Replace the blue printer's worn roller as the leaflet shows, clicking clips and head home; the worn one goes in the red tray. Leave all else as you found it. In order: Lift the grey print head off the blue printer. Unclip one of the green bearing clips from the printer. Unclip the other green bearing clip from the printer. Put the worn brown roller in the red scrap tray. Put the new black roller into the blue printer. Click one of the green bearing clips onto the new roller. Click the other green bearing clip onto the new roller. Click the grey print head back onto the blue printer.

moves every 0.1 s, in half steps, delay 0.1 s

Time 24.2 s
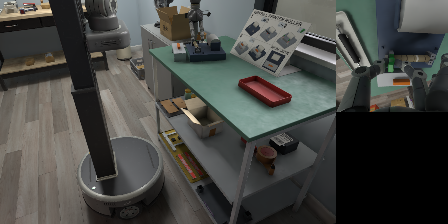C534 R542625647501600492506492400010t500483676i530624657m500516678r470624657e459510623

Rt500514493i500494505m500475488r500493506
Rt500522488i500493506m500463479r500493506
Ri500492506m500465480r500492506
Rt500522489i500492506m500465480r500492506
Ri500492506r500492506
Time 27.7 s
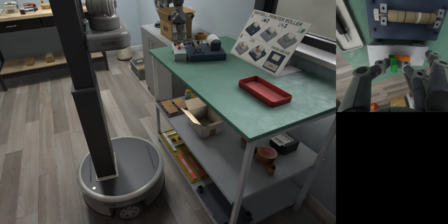C534 R515625639501600492506492401005t500485674i530595676m500514677r470594676e440496620

Rt500516493m500473487
Rt500506498m500490496
Rt500499500m500501500
Rt500498500m500502500
Rt500497500m500503500
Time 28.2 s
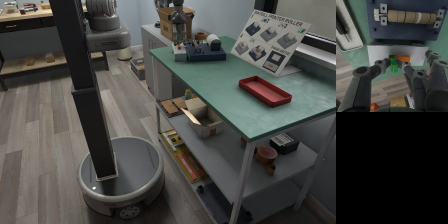C534 R515625639501600492506492401008t500484675i530595676m500516678r470594676e440496620

Rt500496500m500503500
Rt500496500i500504498m500504500r500504498
Ri500508496m500503500r500509496
Rt500497500i500517490r500519490
Rt500498501i500516490m500501500r500517490
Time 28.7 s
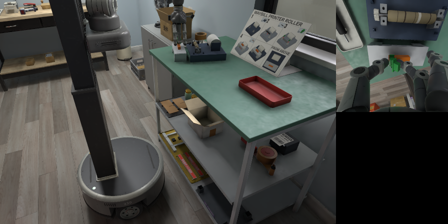C534 R515625639501600492506492401017t500479675i530600674m500520678r470600673e440496620

Rt500498501i500516489r500518488
Ri500513490r500512491
Ri500510492
Ri500507494r500506495
hold
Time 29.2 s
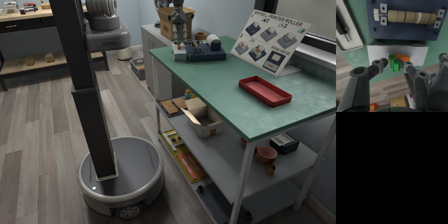C534 R515625639501600492506492401020t500477676i530621659m500521678r470621660e440496620

R500498500i500503498
R500488500
R500476500e488492496
R500470498
R500472498
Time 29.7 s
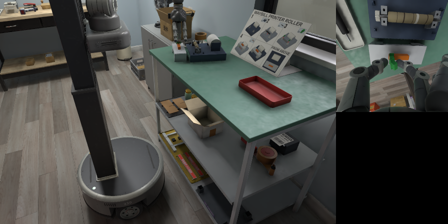C534 R515622639501600492506492401020t500477676i530625657m500521678r470624657e439495619

R500484500
hold
R500500500r500501500
hold
hold
